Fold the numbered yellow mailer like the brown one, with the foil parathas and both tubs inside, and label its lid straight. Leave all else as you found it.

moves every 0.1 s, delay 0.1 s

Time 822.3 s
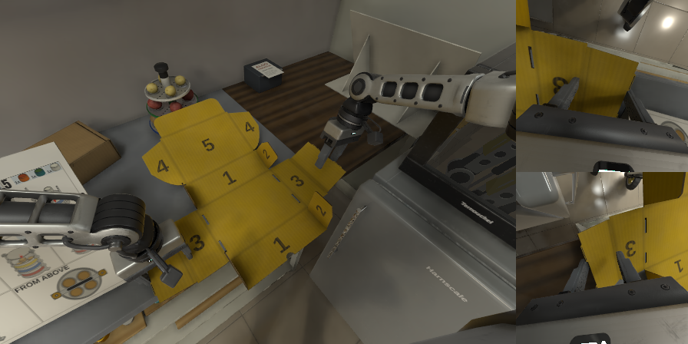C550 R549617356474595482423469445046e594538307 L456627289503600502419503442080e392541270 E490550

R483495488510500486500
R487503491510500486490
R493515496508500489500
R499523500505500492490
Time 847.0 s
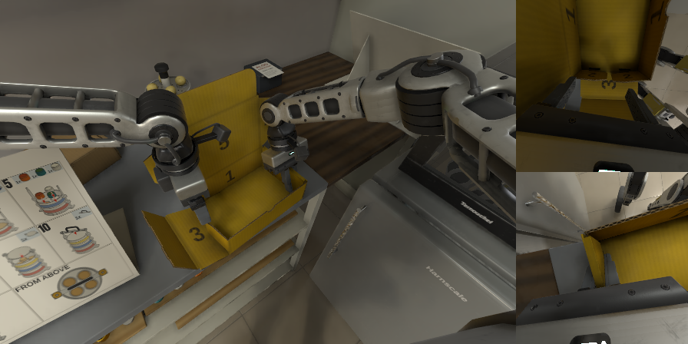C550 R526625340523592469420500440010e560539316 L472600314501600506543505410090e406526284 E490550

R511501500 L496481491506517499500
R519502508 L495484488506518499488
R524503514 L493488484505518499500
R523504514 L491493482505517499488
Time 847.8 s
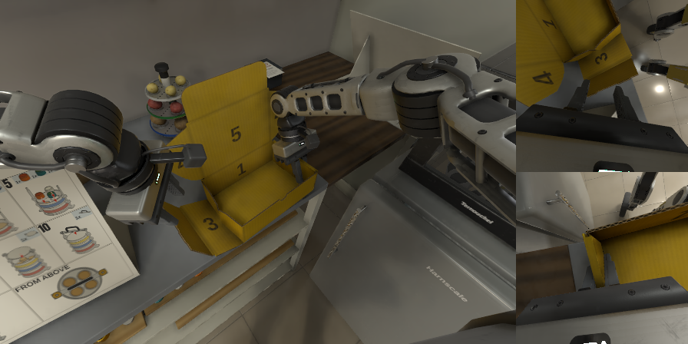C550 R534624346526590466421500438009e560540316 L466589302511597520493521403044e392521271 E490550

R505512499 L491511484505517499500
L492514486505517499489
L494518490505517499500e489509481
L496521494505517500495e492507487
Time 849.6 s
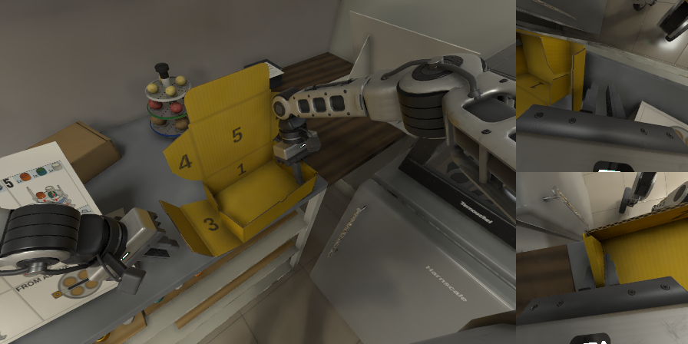C550 R534625347524592469421500438009e562540316 L460611293535590527428544446016e381532254 E490550

hold
hold
L511501500504498494518
L522500501509496488539
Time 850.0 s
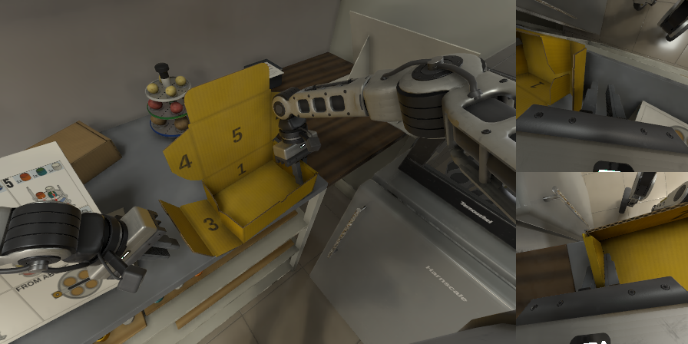C550 R534625347524592469421500438009e562540316 L461611293535589528429545446021e381532254 E490550

L526500508511497485500
L526502517511499485517
L524509520511500486500
L522515519510501487492e507540490
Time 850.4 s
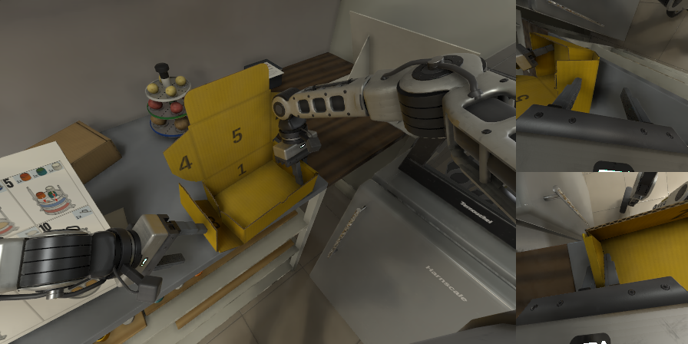C550 R534625347525592469422500438009e562540316 L472611297552574543443567453072e381541251 E490550

L521514519507500492500e511539495
L520510519503500497500e514530505
L518500517499500501500e513516513
L513493513495500505500e511504519
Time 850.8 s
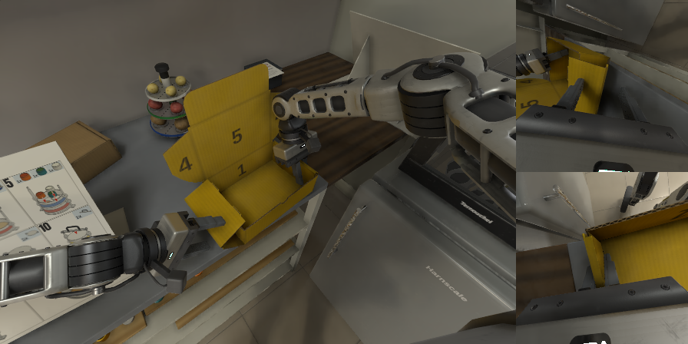C550 R534625347525592470422501438009e562540316 L481615305559564549450577460064e385556250 E490550

L512490512494500507500
L514492513493500509494
L517496515491500511500
L517499515489500512492
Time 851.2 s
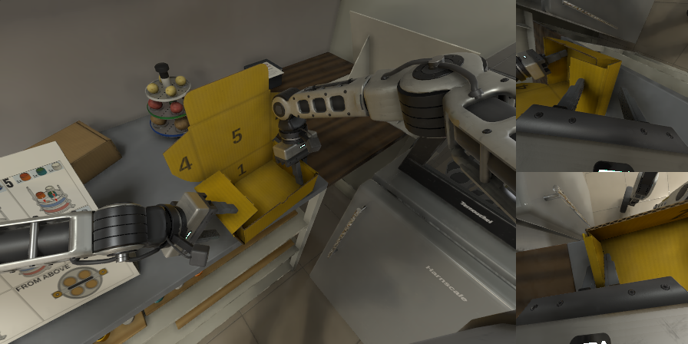C550 R534625347525592470422501438009e562540316 L487611310551575543442567453058e391556260 E490550

L514502513489501513500
L510505510489501513496
L506507505486502511500
L502509502484503508500
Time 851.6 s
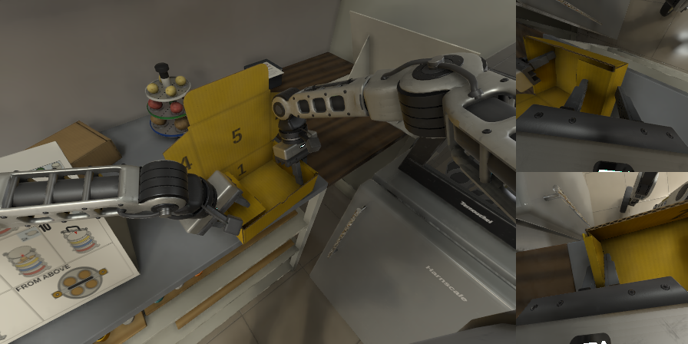C550 R534625347525592470422501438009e562540316 L492611314536589528431546444050e403551277 E490550

L501511500483504506500
L501512500482504505494
L501513500481503504500
L501516500482502503497
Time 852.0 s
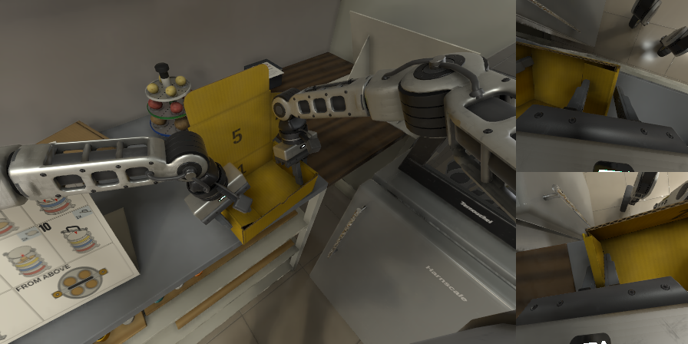C550 R534625347524592470422501438009e562540316 L492615313529596502425524439045e410549284 E490550

L501518499482502502500
L501519499482501500500
L499517498482501499500
L498514496484501498486
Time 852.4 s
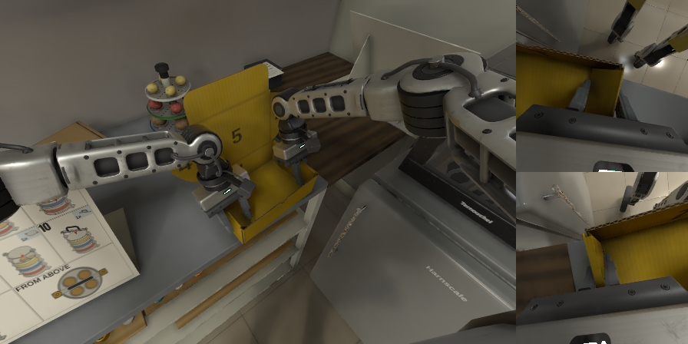C550 R534625347525592470422501438009e562540316 L493621312527593476423506437042e419552287 E490550

L497508496490500498500
L497506495497500499490
L495505493498500499490
L495504492498500499490
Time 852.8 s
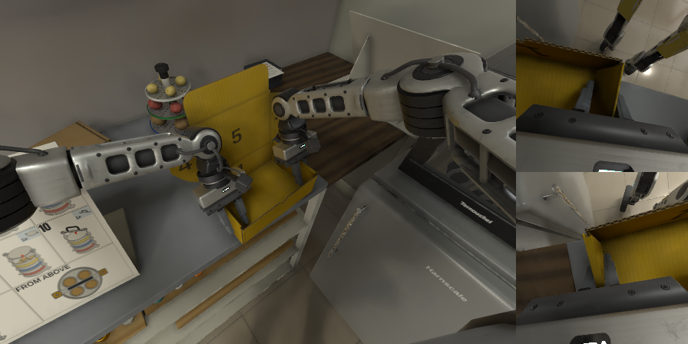C550 R534625347524592470421501438009e562540316 L492623311528590467422501437029e422555287 E490550

L494502492497499499490
L495501492497499500490
L495501493497500500490
L496502493497500500490
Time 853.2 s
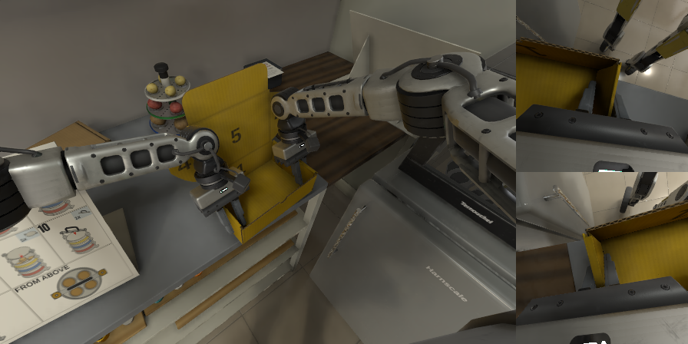C550 R533625346525592469421500438009e561540316 L491622310528590467422501437023e420554286 E490550

L496502493497500500490
L497502494498500500490
L497502494498500500490
L497502494498500500491
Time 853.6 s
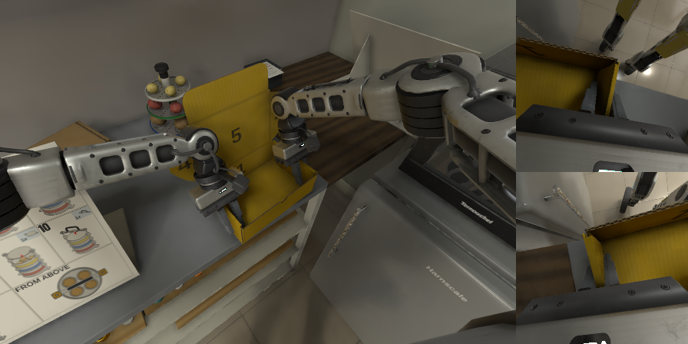C550 R534625347525592469421500438009e561540316 L491622310528590466422501437018e420554286 E490550

L498502495498500499491
L498502495498500499492
L498502496498500500492
L498502496498500500493
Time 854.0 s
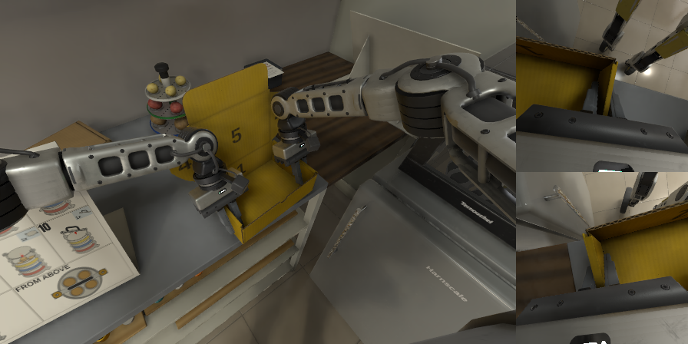C550 R534625347525592469422500438009e561540316 L490622310528590467422501437014e420554286 E490550

L499501496498500499493
L499500496
L499499497
L499499497
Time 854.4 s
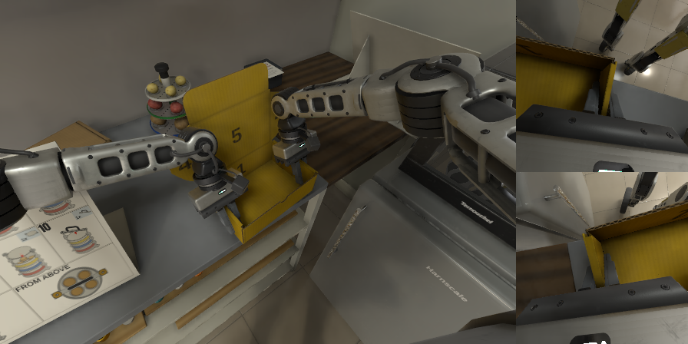C550 R534625347525592469422500438009e561540316 L490622310528590466423500436011e419554286 E490550

L499499497
L499499497
L499499497498501499490
hold
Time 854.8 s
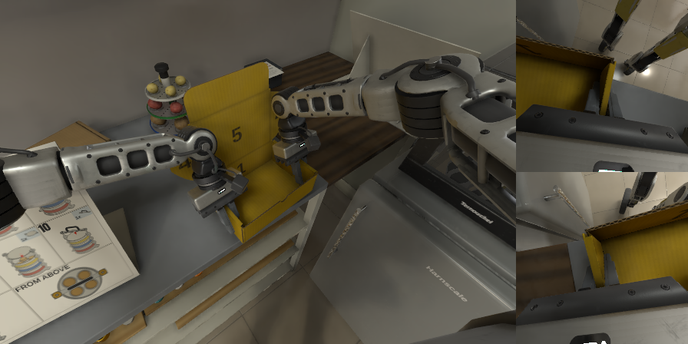C550 R534625347524592468422499438009e561540316 L490622309528590466423500436009e419554286 E490550

hold
L500499497
hold
hold
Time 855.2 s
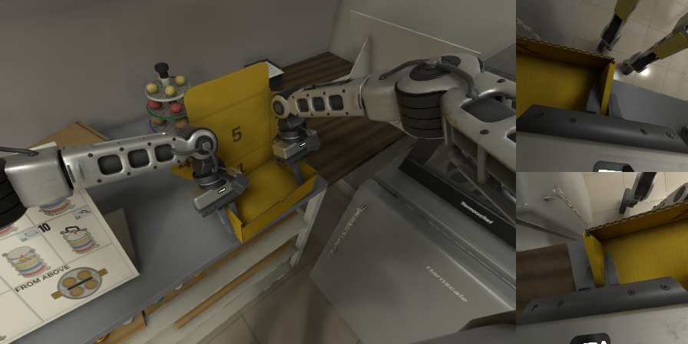C550 R534625347524592468421499438009e561540316 L490621309527590465423499436008e420554286 E490550

L500500497500501498510
L498505495
L496510494
L496513497
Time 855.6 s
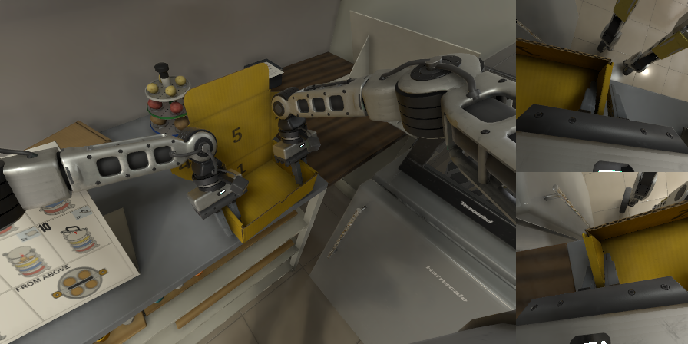C550 R534625347525592469422501438009e561540316 L490622309528590466423500437019e419554286 E490550

L497514497
L496516498
L496518498
L496521497
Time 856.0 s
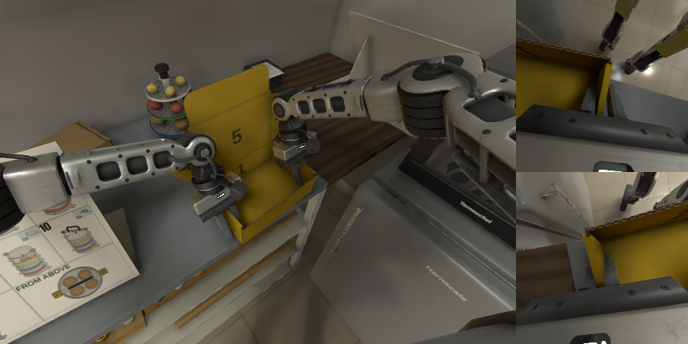C550 R533626347524592471422501438009e562540316 L489624309528590468422502437018e418555286 E490550

L496521496
L497520496
L497519495
hold
